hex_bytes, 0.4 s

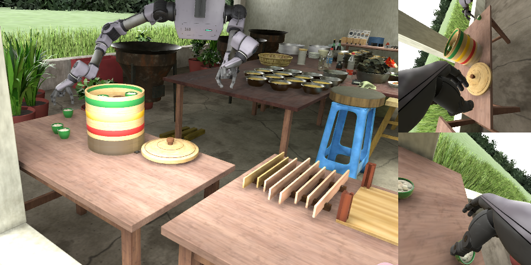R -748 602 2001, 0 100 0, -94 0 -33, 81, tips 15 -1 125, 25 95 126, 5 95 126, -11 40 66, -27 37 60. L 154 390 1726, 1 94 -35, 100 1 4, 32, tips 15 -23 124, 23 -70 125, 5 -70 126, -11 -40 66, -27 -37 59. Base. Camera 711, 2 35 94, 100 -5 0

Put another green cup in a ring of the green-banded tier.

5487429CC8047EF964279800800800800800800800800800800800800800800800800800800800800800AA9800800800800800800800800800800800800800800800800800800
